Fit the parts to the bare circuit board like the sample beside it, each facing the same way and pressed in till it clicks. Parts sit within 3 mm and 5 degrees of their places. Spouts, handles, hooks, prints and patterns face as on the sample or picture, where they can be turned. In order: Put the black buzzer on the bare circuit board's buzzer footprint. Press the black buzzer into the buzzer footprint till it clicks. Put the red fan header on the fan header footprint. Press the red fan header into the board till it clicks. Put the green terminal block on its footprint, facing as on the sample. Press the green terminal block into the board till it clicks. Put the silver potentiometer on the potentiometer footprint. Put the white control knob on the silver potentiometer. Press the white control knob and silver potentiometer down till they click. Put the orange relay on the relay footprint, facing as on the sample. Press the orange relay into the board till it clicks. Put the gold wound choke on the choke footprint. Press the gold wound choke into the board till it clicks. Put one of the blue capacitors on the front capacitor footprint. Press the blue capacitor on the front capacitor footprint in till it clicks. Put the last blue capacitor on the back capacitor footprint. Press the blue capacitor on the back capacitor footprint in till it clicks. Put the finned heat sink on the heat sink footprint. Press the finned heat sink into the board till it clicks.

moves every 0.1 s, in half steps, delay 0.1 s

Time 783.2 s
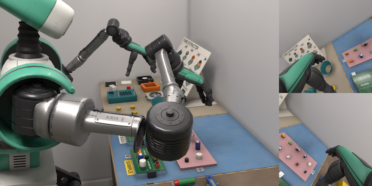C520 R534598490499600500595501532096t515488623i521606624m504606625r487607622l472604602e511576400 L497596580500600500406500467096t515512623i521394624m504394625r487393622l472396602e408601584

hold
B500502500
B499507500
B497514500
B495521500
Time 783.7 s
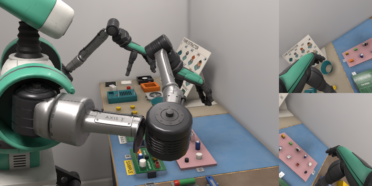C520 R533598491499600500595501532096t515488623i521606624m504606625r487607622l472604602e511576401 L496596581500600501406500467096t515512623i521394624m504394625r487393622l472396602e407601585

B494527500
B493533500
B492539500
B491543500
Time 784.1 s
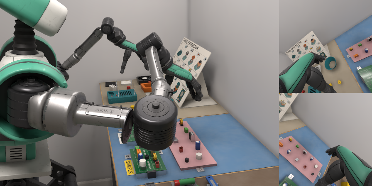C520 R526598503499600500595501532096t515488623i521606624m504606625r487607622l472604602e505576411 L489596592500600500406500467096t515512623i521394624m504394625r487393622l472396602e401601595

B490546500
L498500502 B490549500
B490552500
B489553500
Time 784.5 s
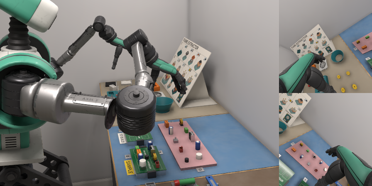C520 R515598521499600500595501532096t515488623i521606624m504606625r487607622l472604602e494576429 L478596611500600500406500467096t515512623i521394624m504394625r487393622l472396602e391601612

B489553500
R498498500 B489552500
B489551500
B490548499
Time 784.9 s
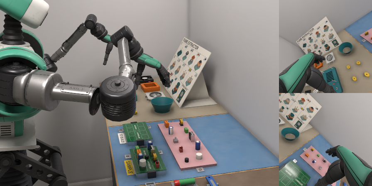C520 R503598542499600500595501532096t515488623i521606624m504606625r487607622l472604602e482576449 L466597631500600500406500467096t515512623i521394624m504394625r487393622l472396602e379601633

B491544499
B492540500
B493535501
B494530500
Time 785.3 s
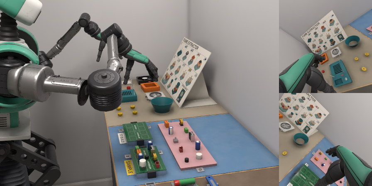C520 R495598557500600500595501532096t515488623i521606624m504606625r487607622l472604602e472576466 L457597646500600500405500467096t515512623i521394624m504394625r487393622l472396602e369601650

B495523500
B496517500
B498510500
hold
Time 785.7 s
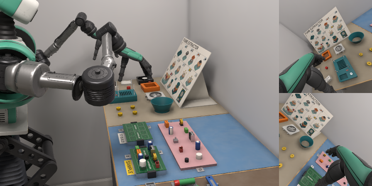C520 R489598567500600500595501532096t515488623i521606624m504606625r487607622l472604602e466576476 L451597656500600500406500467096t515512623i521394624m504394625r487393622l472396602e363601660

hold
hold
hold
hold
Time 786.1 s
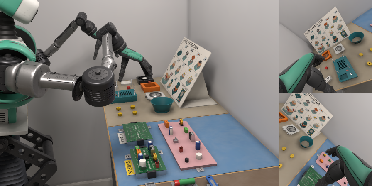C520 R489598567499600500595501532096t515488623i521606624m504606625r487607622l472604602e466576476 L452596656500600500405500467096t515512623i521394624m504394625r487393622l472396602e363601661

hold
hold
hold
hold
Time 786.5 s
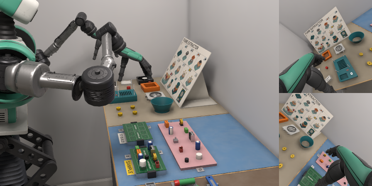C520 R489598567499600500595501532096t515488623i521606624m504606625r487607622l472604602e466576477 L452596656500600500405500467096t515512623i521394624m504394625r487393622l472396602e363601661

Rm500497500
Ri498500500m500480498r500487501l500497502
Ri496500500m501453483r500460494l502476507
Ri495500500m502445459r502439468l506444494
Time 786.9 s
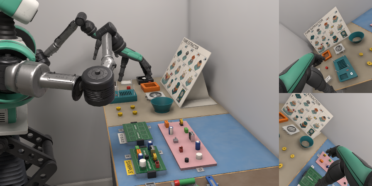C520 R489598567499600500595501532096t515488623i520606624m504593624r487598622l472602604e466576476 L452596656500600500405500467096t515512623i521394624m504394625r487393622l472396602e363601661

Rm502461454r503450451l507440465
Ri498500500m501485468r502477453l504463454
Rr501496474l501492467
Rm500500496r500500491l500501486
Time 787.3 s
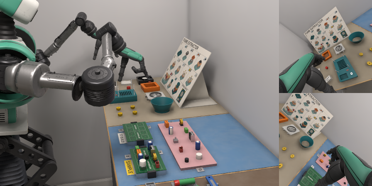C520 R489598567499600500595501532071t515488623i516605624m506544577r490540571l478538569e466576476 L452596656500600500405500467096t515512623i521394624m504394625r487393622l472396602e363601661

Rt500501500i500499500r500500498l501501494
R501500492t500506501i500493501l501500497
R501502482t500511501i500489501
R503506462500502500500t500515501i500486501
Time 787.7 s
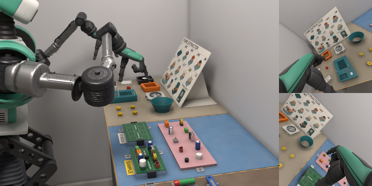C520 R489598566499600500595501532065t515492624i516600625m506544574r490540566l479539560e466576476 L452596656500600500405500467096t515512623i521394624m504394625r487393622l472396602e363601661

R507510442500504500500t500513500i500486500
R510514425500504500500t500512500i500487500
R512518411500504500500t500509500i500493500
R512518401500504500500t501521498i501482498m500500498r500500498l500500499
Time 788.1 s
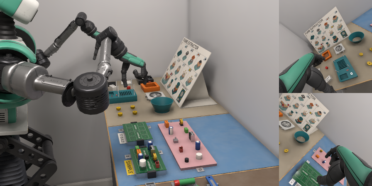C520 R491601552500600500595500530040t515508624i516583625m506544574r490540566l479539560e462577464 L452596656500600500405500467096t515512623i521394624m504394625r487393622l472396602e363601661

R513518397500504500500t500503500i500497500m500499500r500500499l500499500
R513520395500506502500t500502500i500496500l500499500
R513520395500506502500t499496501i499505501m500500501r500500501
R513518395498506500500
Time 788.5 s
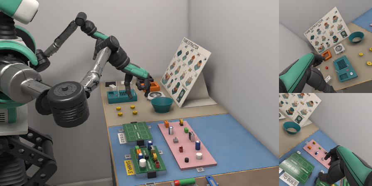C520 R494606530499600500597501526028t515516624i516576625m506543574r490540565l478538560e451577444 L452596656500600500405500467096t515512623i521394624m504394625r487393622l472396602e363601661

R513518395498504500500l500501500
R513520395500504500500
R513520397500506500500
R514518399500506500500
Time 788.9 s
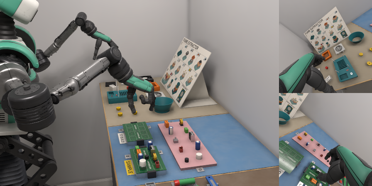C520 R497610507500600500597500523030t515516625i515578625m506544574r490540566l478539560e433571428 L452596656500600500405500467096t515512623i521394624m504394625r487393622l472396602e363601661

R514518401500506500500
R512516411
R510514423500504500500
R506510444
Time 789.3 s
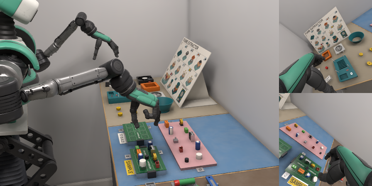C520 R500614486499600501598500519030t515516625i515578625m506544574r490540566l478539560e417563421 L452596656500600500405500467096t515512623i521394624m504394625r487393622l472396602e363601661

R505506464
R503502482
R501500492
hold
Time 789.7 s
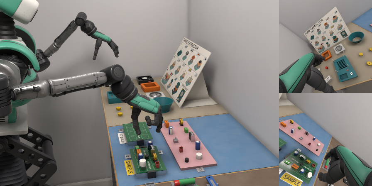C520 R501615479499600501598500518030t515516625i515578625m506544574r490540566l478539560e412561419 L452596656500600500405500467096t515512623i521394624m504394625r487393622l472396602e363601661

hold
R500506502t500502500i500499500
R500516502t500508500i500493500
R500528502i500492500
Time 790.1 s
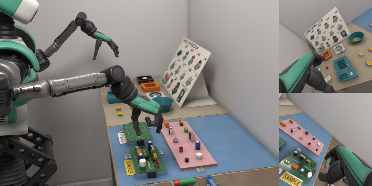C520 R501616479499600501598501518029t515517625i515577625m506544574r490540566l478539560e412560419 L452596656500600500405500467096t515512623i521394624m504394625r487393622l472396602e363601661

R502538500t501516497i501485497m500500499r500500499l501500499
R513546504t500501500i500498500m501500500r501500500l501500500
R528550511500502500500t500502500i500497500m500500501r500500501
R549552519t502522493i503478493m500500498r500500498l500500499
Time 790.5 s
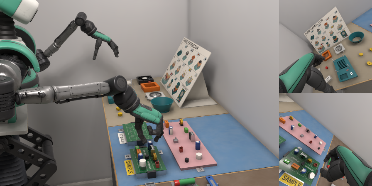C520 R503624480499600501598501518011t515529623i516565624m506544574r490540566l479539559e414562420 L452596656500600500405500467096t515512623i521394624m504394625r487393622l472396602e363601661

R567552524t500500501i499500500m499500500r499500500l500499500
R576552528498502500500t501511497i501491497m500500499r500500499l500500499
R578550531t499488503i498513504m500500501r500500501l500500501
R576546530m500500501e567544545
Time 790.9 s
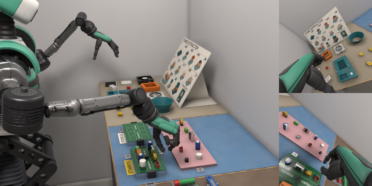C520 R518637486498600500599502517000t516537622i516557623m506544573r490540565l479539559e428572425 L452596656500600500405500467096t515512623i521394624m504394625r487393622l472396602e363601661

R572540527500502498500e559536545
R559528521
R538520515
R519508508
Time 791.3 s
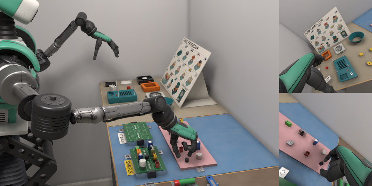C520 R531645491498600500599502516012t515528624i515566626m506544574r490540566l478539560e441581435 L452596656500600500405500467096t515512623i521394624m504394625r487393622l472396602e363601661

hold
hold
hold
R502506498
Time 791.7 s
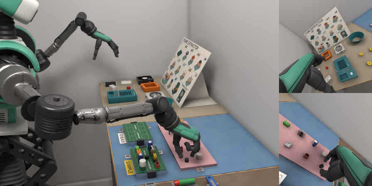C520 R533646492499600500599501516013t515527624i515567626m506544575r490540566l478539560e442582436 L452596656500600500405500467096t515512623i521394624m504394625r487393622l472396602e363601661

R502512498500502500500
R500514500
R500512500t500503500i500497500
R500508500t500506500i500494500
